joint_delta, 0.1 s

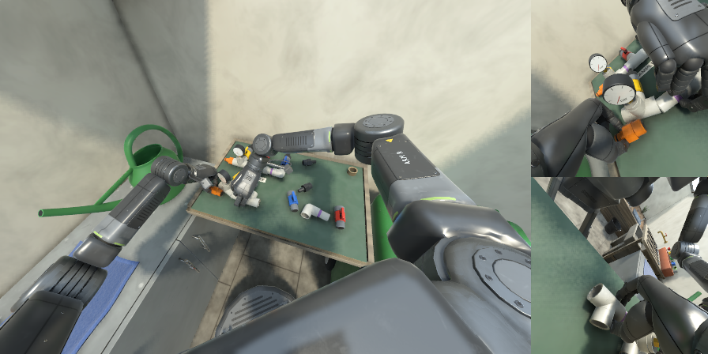R joints 81 34 -105 82 129 -56 -115, 443 -78 39, 23 25 -94, -74 68 0, 28, tips 15 25 124, 23 67 126, 6 68 125, -10 43 56, -22 42 51. L joints 49 20 -55 84 47 -64 4, 532 22 40, 0 0 -100, -71 70 0, 6, tips 14 -30 124, 16 -58 125, 6 -45 62, -10 -43 56, -22 -41 51. Torso joints 371. Base. Head -20 49. Camera 67 -27 599, 61 -23 -76, -35 -94 0

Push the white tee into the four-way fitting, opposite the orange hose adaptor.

R499499500499500500499485t502514497i499492498m500494498r500500500l501500500 L500498499500498499503494t505482495i503516494m500500500r500500500l500500500
